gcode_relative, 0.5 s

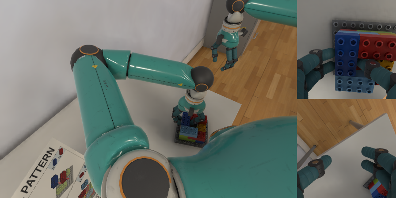R 517 -170 162, -7 -1 -100, -98 -21 7, 45, tips 0 -32 145, 12 31 147, -12 31 147. L 335 32 63, 2 4 -100, -43 -90 -5, 31, tips 0 24 144, 12 -24 146, -12 -24 146. Base. Camera 28 216 640, 61 -9 -79, -20 -98 -5

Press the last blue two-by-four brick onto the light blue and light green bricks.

T2 G91 G1 X0.0 Y-0.1 Z37.4 A0.0 B0.0 C0.0 S35.4
T2 M100 (thumb) 0.0 4.4 0.1
T2 M100 (index) 0.0 -4.1 0.1
T2 M100 (middle) 0.0 -5.1 0.1
